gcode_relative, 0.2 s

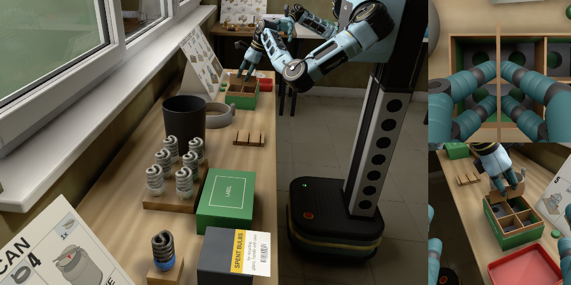R 356 -246 1019, 40 86 -30, 91 -42 0, 112, tips 19 -66 131, 19 66 131, -19 66 131, -19 -66 131. L 493 -10 888, 38 -2 -92, -7 -100 -1, 0, tips 19 6 130, 19 -8 130, -19 -7 131, -19 6 131. Base. Camera 402 1391 1373, 13 -85 -51, -99 -15 0

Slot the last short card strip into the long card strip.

T2 G91 G1 X0.2 Y0.5 Z-4.9 A0.3 B-0.6 C0.2 S0.0
